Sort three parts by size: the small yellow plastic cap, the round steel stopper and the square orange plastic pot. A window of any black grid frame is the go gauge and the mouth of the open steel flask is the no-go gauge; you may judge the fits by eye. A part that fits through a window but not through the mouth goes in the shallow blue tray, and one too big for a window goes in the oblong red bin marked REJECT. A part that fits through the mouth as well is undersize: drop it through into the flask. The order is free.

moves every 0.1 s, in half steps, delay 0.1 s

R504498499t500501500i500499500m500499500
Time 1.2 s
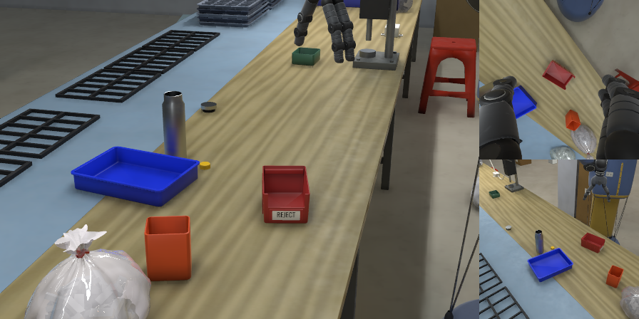C522 R552589647500600500547500412152t500408677i515590678m485590678e579471751

R504502509499500502500t500509500i500491500m500491500e488518519
R506512523496500507500t500512500i500488500m500488500e478538546
R506526550493500514500t500511499i500489499m500489499e480552581
R505542575489500521500t500508499i500490499m500490499e494554606
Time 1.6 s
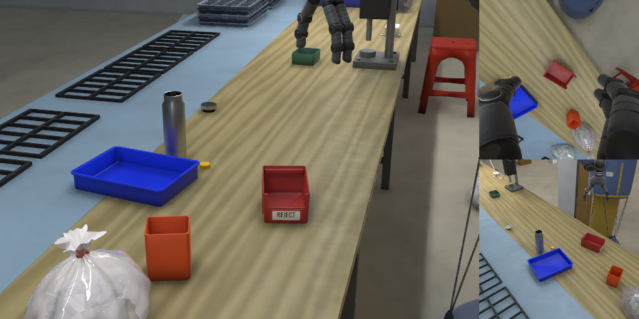C522 R552592652495600497547500412135t500420677i515578678m485578678e576477760

R503552590487500524500t500506500i500489500m500489500e505558624
R500556595488500526500t500506500i500488500m500488500e509566627
R493562594487500524500t500506500i500488500m500488500e519566623
R487564592487500524500t500507500i500488500m500488500
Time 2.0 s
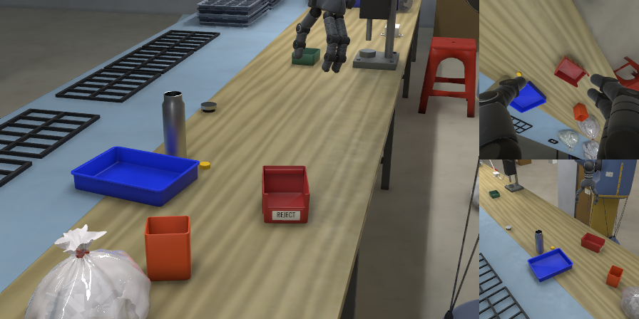C522 R551602669480597489547500412115t500427677i515565678m485565678e578486780

R482562590489500523500t500508500i500488500m500488500
R478564591491500521500t500509500i500488500m500488500e531592622
R476562588490500519500t500509500i500489500m500489500e547574612
R473560585492500516500t500509500i500495500m500495500e555564604
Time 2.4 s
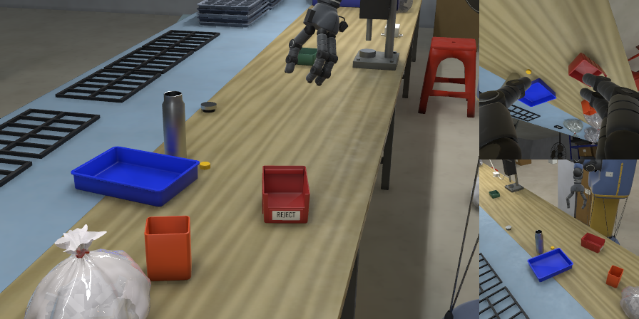C522 R546616689465592481548499412091t500437677i515551678m485551678e583503805

R473552578493500516500t500510500i500496500m500496500e557562593
R471546569495500514500t500510500i500498500m500498500e552564582
R473540560496502511500t500499500e549562575
R476536553496502509500t500505499i500494499m500494499e546560563
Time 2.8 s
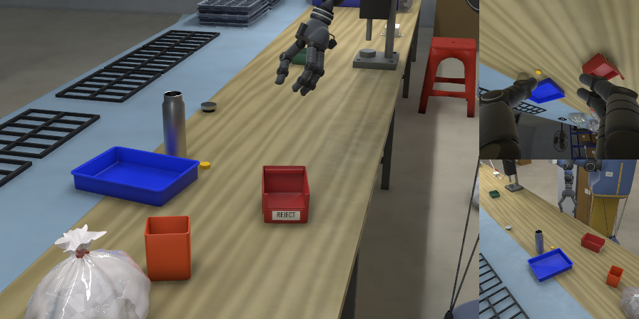C522 R538628706456586475548499412075t500448677i515546678m485546678e597518827

R478528546497500507500t500504500i500499500m500499500e540564554
R481522540499500506500t500507500i500496500m500496500e535570553
R482522535499500504500t500502500i500503500m500503500e533562546
R482524535497500505500e537536534
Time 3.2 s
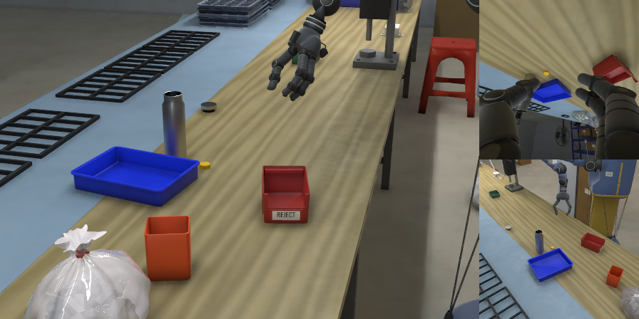C522 R534635716453584474548499412067t500453677i515543678m485543678e605530838

R477528542497502507500i500503500m500503500e540492523
R471532552497502507500e539456509
R465532562497500507500e541452507
R457536572e538468512
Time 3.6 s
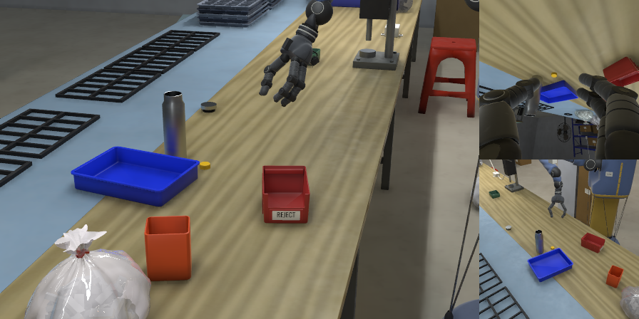C522 R528641725450582472548500412070t500453676i515545678m485546678e610527840

R450542584497500505500e534484513
R445544589e525490511
R445542589499502504500e516496507
R443536589
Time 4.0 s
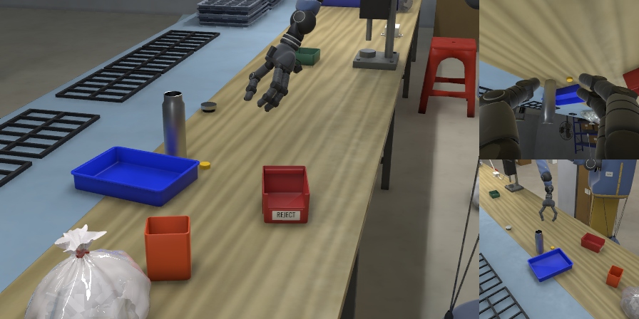C522 R515652745448580471548499412070t500453676i515546678m485546678e617522842

R444534591
R442530594502500500500
R442528594503500497500
R442524594503500495500
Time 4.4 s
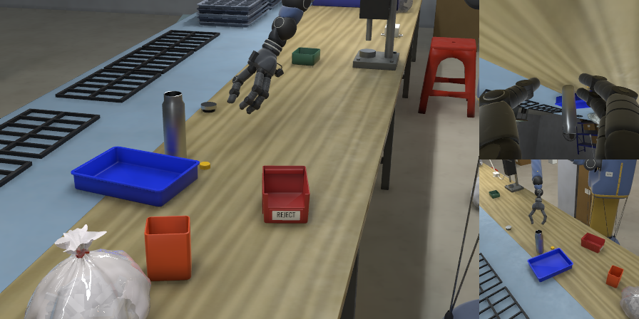C522 R503659765448581472548500412070t500453676i515546678m485546678e618523843

R444522593504502493500
R447518597506502492500
R447514599506502492500e479522497
R450508602506500490500
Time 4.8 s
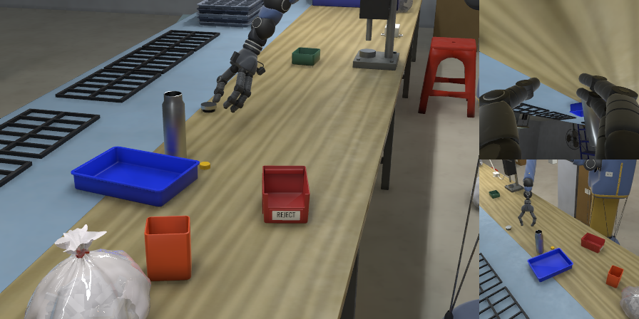C522 R491664786453585474547499412070t500453676i515546678m485546678e615527843

R454506601507500488500
R461506606509502488500
R466504607511502485500
R476502606511502485500
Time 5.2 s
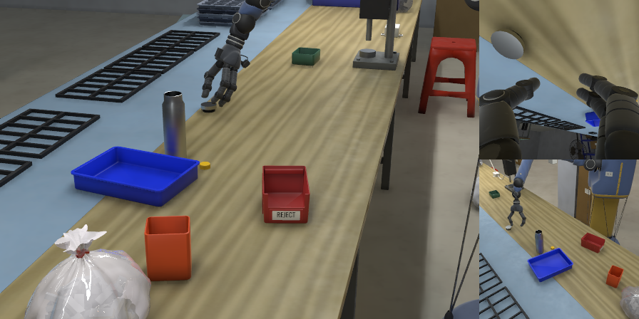C522 R482666809462590479547499412070t500453676i515546678m485546678e610531842

R486502598511502485500e468526487
R496502577509500488500
R502500551506500490500
R504498524
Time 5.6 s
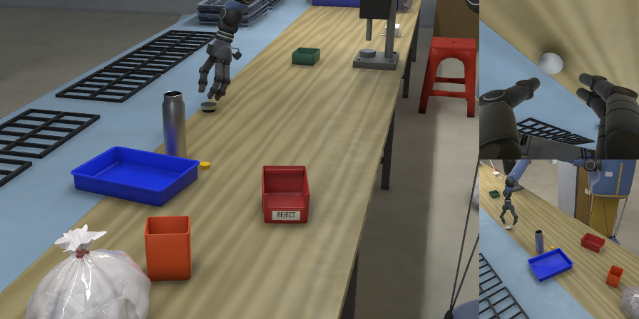C522 R480667825470594483547499412070t500453676i515546678m485546678e606533840

R504494507
R504494499
hold
R503496497502500500500
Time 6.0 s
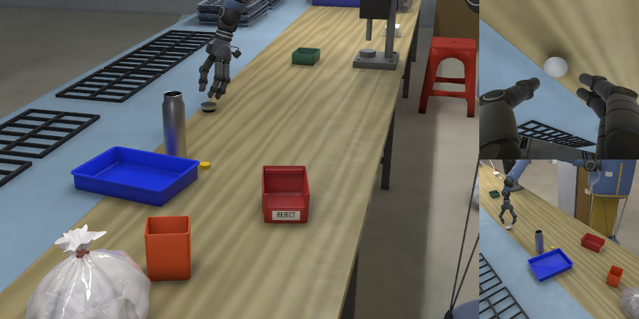C522 R480667827471594484547499412070t500453676i515546678m485546678e606534840

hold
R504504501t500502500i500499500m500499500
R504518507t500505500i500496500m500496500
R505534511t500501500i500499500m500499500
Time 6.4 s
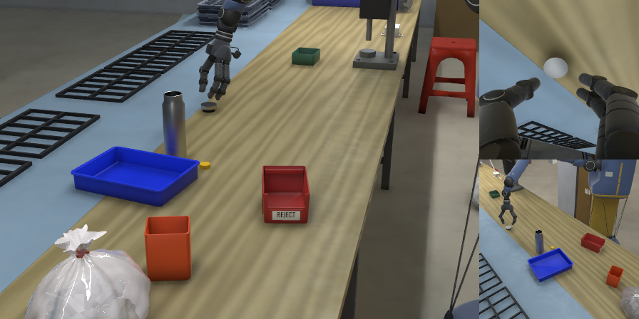C522 R480669827472595485547500412069t500454676i515545678m485545678e605534839

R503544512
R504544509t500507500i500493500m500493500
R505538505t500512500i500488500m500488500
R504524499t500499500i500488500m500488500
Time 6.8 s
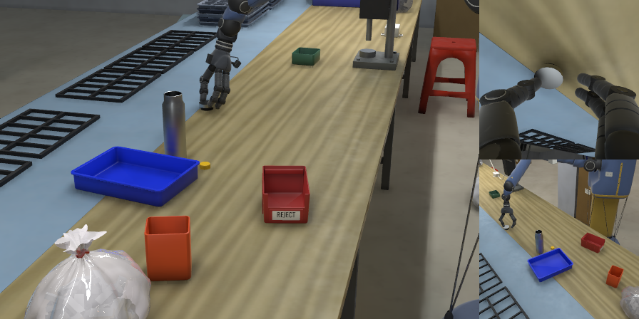C522 R480677830471595485547500412060t500458676i515541678m485541678e604541840

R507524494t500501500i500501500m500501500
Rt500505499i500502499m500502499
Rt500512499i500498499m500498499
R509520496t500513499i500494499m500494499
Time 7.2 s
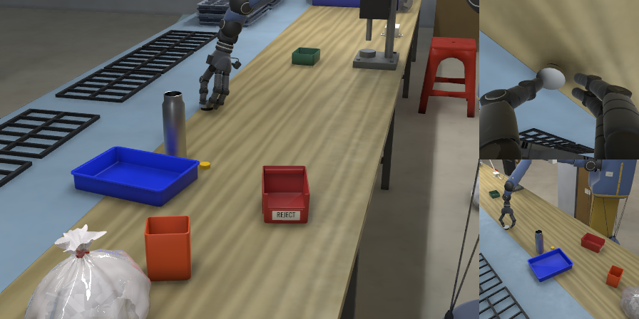C522 R479678830470594487547503412051t500461674i515535677m485535677e604542840

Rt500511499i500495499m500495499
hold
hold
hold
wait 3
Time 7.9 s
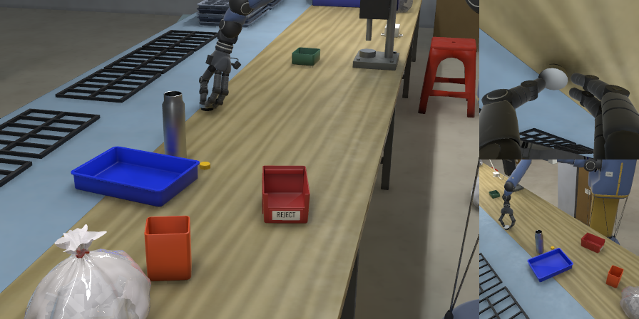C522 R479678831469594488547503412044t500464674i515531676m485531676e604542840

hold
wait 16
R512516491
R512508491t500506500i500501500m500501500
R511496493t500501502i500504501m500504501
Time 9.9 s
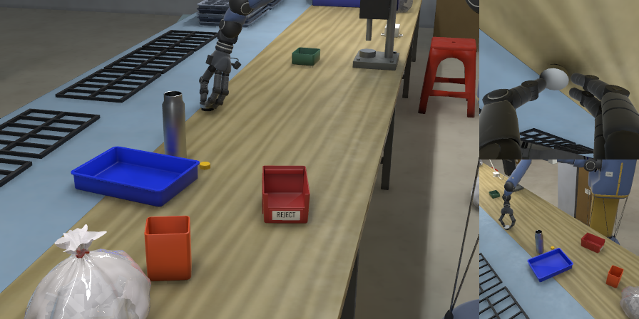C522 R480678830470594487547503412040t500467673i515531676m485531676e604542840

R506484501495500497500t500494503i500507502m500507502
R504474509t500491503i500508502m500508502
R500474516t500483502i500512501m500512501
R500480518t500489500i500510500m500510500
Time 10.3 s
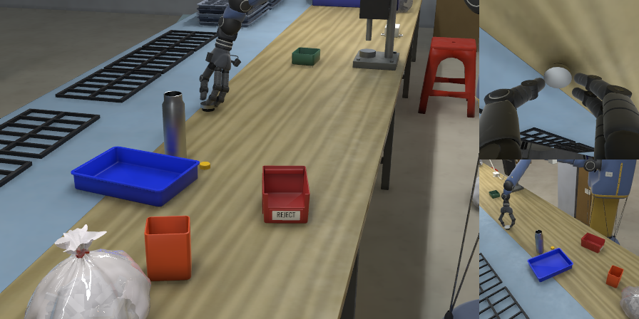C522 R480675831471595485547501412055t500461677i515538678m485538678e604540840

R501488512
R503494503
hold
hold
hold
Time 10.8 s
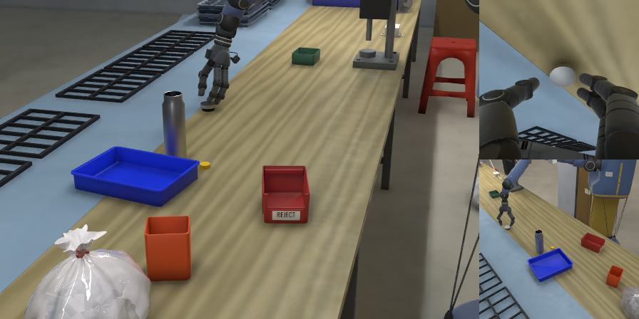C522 R479674834471595485547500412072t500452676i515546678m485546678e604540840

hold
R504494499
R506492499
hold
R505494497
hold
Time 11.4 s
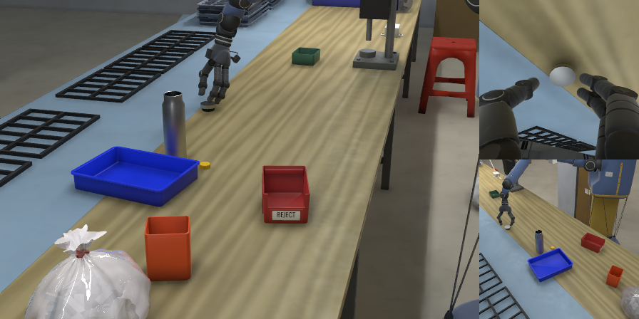C522 R480673834471595485547500412072t500451676i515546678m485546678e605539840

hold
R504508493t500501500i500499500m500499500
R507522488
R508532490
R505532497
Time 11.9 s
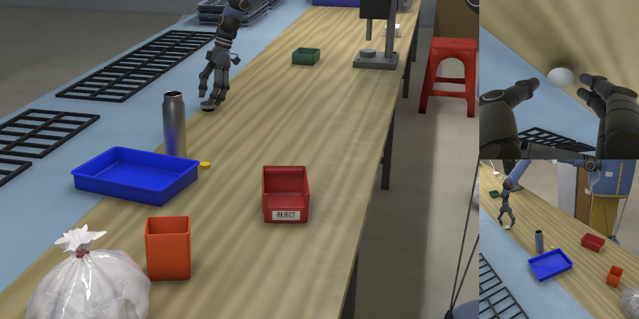C522 R480676832471595485547500412071t500452676i515546678m485546678e604541840

R504518499
R504502499
hold
Rt500508500i500492500m500492500
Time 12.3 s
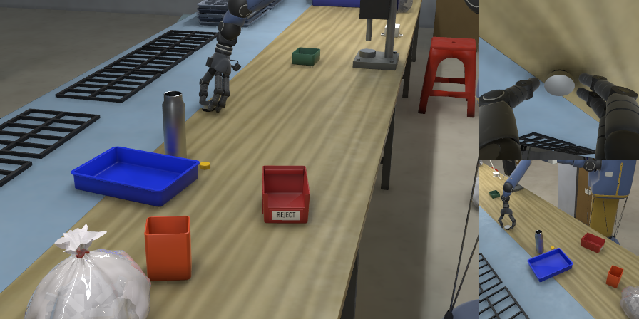C522 R480681832471595485547500412071t500452676i515546678m485546678e604544841

Rt500512500i500488500m500488500
Rt500512500i500488500m500488500
Rt500501500i500499500m500499500
Rt500505499i500496499m500496499
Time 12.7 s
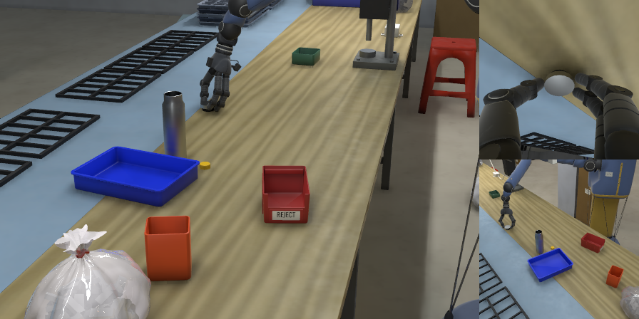C522 R480681832471595485547500412051t500462677i515537678m485536678e604545841

Rt500511497i500492498m500491498
Rt500515496i500489498m500488497
Rt500513497
Rt500514497i500489498m500487497
hold
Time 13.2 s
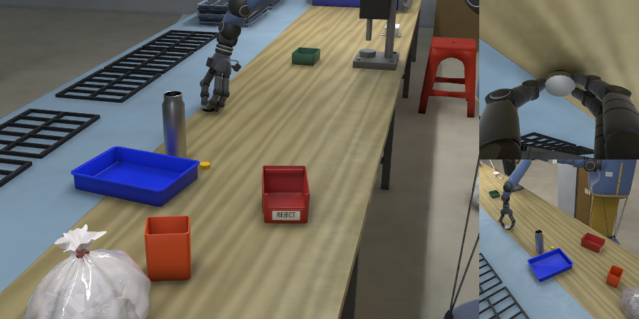C522 R480681832471595485547500412047t500465676i515535677m485535678e604545841

hold
R504494499
R504486499e493504497
R503474497e493492497
R503462497e494484499
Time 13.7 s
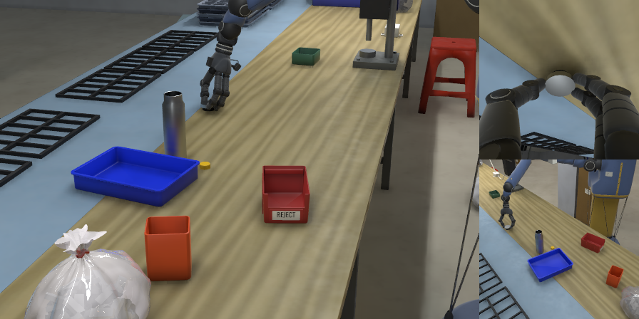C522 R480679832471595485547500412047t500465676i515534677m485535678e603542840

R504454499e496478501
R504446499e496472501
R504442499e498468500
R504446499e496470501
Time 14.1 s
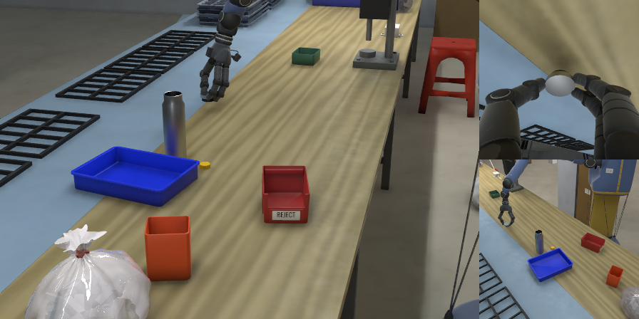C522 R480670832471595485547500412047t500465676i515534677m485535678e604535840

R506454499e496476501
R506454499e496476501
R504456499e494478501
R503450497e494474499
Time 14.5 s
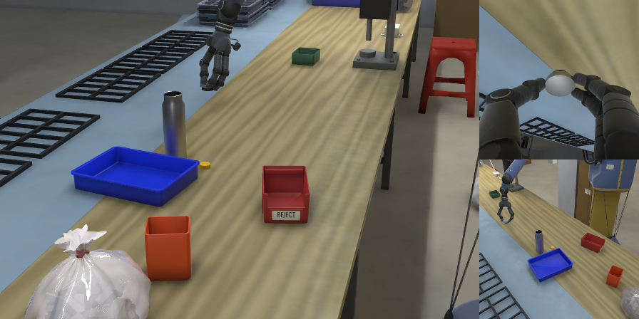C522 R480661832471595485547500412047t500465676i515534677m485535678e604525840

R506452499e496476501
R504454499e496478501
R504456499e494478499
R504454499e494478499
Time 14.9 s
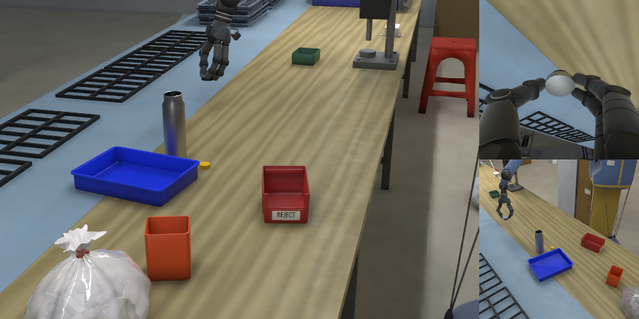C522 R480651832471595485547500412047t500465676i515534677m485535678e604514840

R505456497e496480501
R505458497e496482501
R504460499e494484501
R504458499e494482501
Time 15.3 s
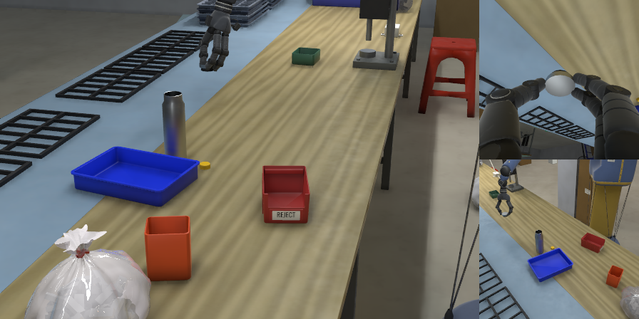C522 R480644832471595485547500412047t500465676i515534677m485535678e604508840

R506450499e494474501
R506446499e496472501
R504450499e494474499
R504454499e494476499
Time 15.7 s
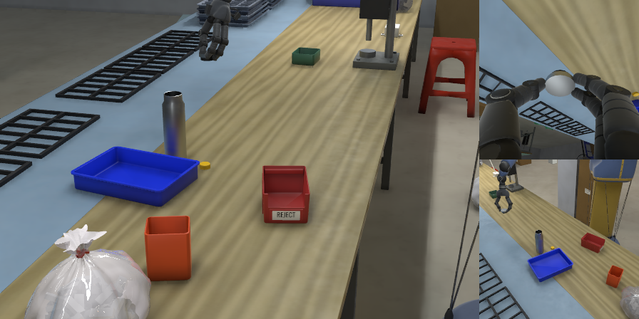C522 R480633832471595485547500412047t500465676i515534677m485535678e604496840

R504456499e494478501
R506462499e494484501
R506472499e494494501
R505482497
